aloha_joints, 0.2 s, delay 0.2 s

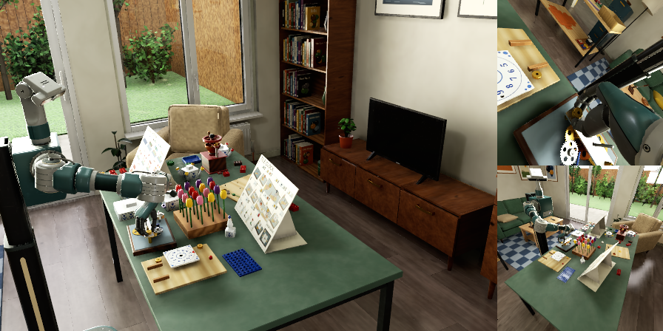R joints 79 26 -105 97 105 -95 -132, 379 -66 840, 0 1 -100, -92 -38 0, 20, tips 15 29 124, 24 65 125, 7 64 124, -9 40 60, -21 39 54. Torso joints 705. Base. Camera 90 -1713 1787, 39 84 -38, 90 -43 -4
[1.380, 0.461, -1.835, 1.700, 1.840, -1.665, -2.296, 0.21, 0.015, 0.029, 0.124, 0.024, 0.065, 0.125, 0.007, 0.064, 0.124, -0.009, 0.040, 0.060, -0.021, 0.039, 0.054, 0.705, 0.000, 0.000, 0.000]

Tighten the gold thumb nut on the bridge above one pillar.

[1.422, 0.376, -1.911, 1.768, 1.688, -1.759, -2.589, 0.17, 0.015, 0.028, 0.124, 0.024, 0.061, 0.125, 0.007, 0.061, 0.125, -0.010, 0.040, 0.066, -0.021, 0.039, 0.059, 0.705, 0.000, 0.000, 0.000]
